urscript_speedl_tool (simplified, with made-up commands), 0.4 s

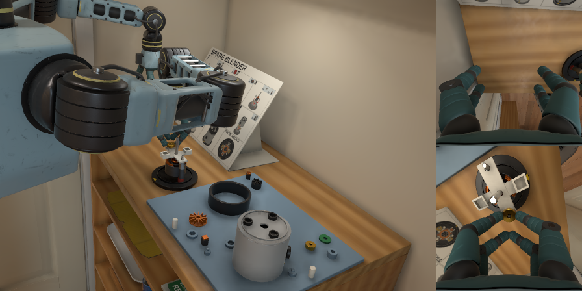R -82 480 995, 0 100 -1, -99 0 -13, 17, tips 18 -16 131, 19 17 131, -19 6 128, -19 -7 128. L -171 417 1192, 0 100 -1, 52 -1 -85, 91, tips 18 53 131, 19 -54 131, -19 -53 131, -19 53 131. Base. Camera 577, 5 44 90, 99 -10 0

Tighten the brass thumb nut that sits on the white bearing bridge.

right: speedl(in_tool([0.004, -0.021, 0.000, 0.00, 0.00, 1.13]), a=5)
right: rq_move(250)
right: set_thumb([0.000, 0.000, 0.000])
right: set_index([-0.003, 0.004, 0.001])
right: set_middle([0.000, 0.003, 0.002])
right: set_ring([0.000, -0.003, 0.002])
left: speedl(in_tool([0.000, 0.000, 0.000, 0.00, 0.00, 0.00]), a=5)
left: rq_move(47)
left: set_thumb([0.000, 0.000, 0.000])
left: set_index([0.000, 0.000, 0.000])
left: set_middle([0.000, 0.000, 0.000])
left: set_ring([0.000, 0.000, 0.000])
set_base([0.000, 0.000, 0.000])
